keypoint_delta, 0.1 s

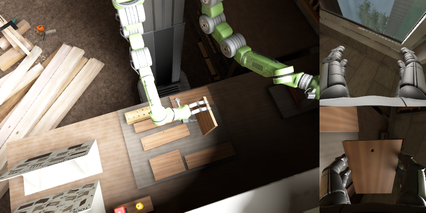R 193 1234 479, 88 41 25, 39 -91 16, 113, tips 18 -65 148, 18 64 147, -18 64 147, -18 -64 147. L 671 811 364, 74 -36 -57, 8 89 -45, 126, tips 18 74 147, 18 -74 147, -18 -74 147, -18 74 147. Base. Camera 2208, -2 92 38, 100 2 0

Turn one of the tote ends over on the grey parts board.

R474501489547439520483448495t500548498i500430489m500430489r500570489 L478524467446501461447492442 B500500500
